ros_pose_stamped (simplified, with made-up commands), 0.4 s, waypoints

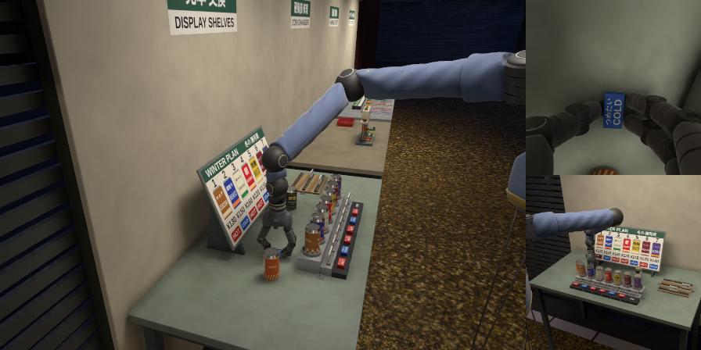R 642 -626 23, -1 0 -100, -87 49 0, 28, tips 0 -26 176, 15 24 178, -15 24 178. Base. Camera 1082 433 797, -32 -87 -38, -94 35 -1
pose: {position: {x: 0.6423, y: -0.6256, z: 0.0229}, orientation: {x: 0.506, y: -0.862, z: -0.001, w: 0.003}}
gripper: {position: 0.0281}
thumb: {thumb_x: 0.0000, thumb_y: -0.0262, thumb_z: 0.1762}
index: {index_x: 0.0152, index_y: 0.0243, index_z: 0.1780}
middle: {middle_x: -0.0152, middle_y: 0.0244, middle_z: 0.1780}
base: {forward: 0.0000, left: 0.0000, turn_left: 0.000}

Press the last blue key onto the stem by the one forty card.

pose: {position: {x: 0.6417, y: -0.6262, z: 0.0376}, orientation: {x: 0.503, y: -0.865, z: 0.003, w: 0.003}}
gripper: {position: 0.0325}
thumb: {thumb_x: 0.0000, thumb_y: -0.0277, thumb_z: 0.1761}
index: {index_x: 0.0152, index_y: 0.0270, index_z: 0.1779}
middle: {middle_x: -0.0152, middle_y: 0.0271, middle_z: 0.1780}
